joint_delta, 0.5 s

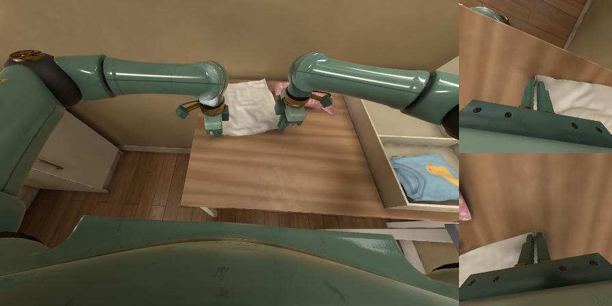R joints 90 37 -93 99 109 -98 -3, 507 -164 13, 0 0 -100, -99 -11 0, 8. L joints 92 24 -97 102 108 -98 27, 467 69 13, 1 0 -100, 99 14 1, 8. Torso joints 246. Base. Head 3 64. Camera 167 3 460, 45 3 -90, 6 -100 0

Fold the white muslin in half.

R496494502483498502488497 L497499502490498501490497 B500500500
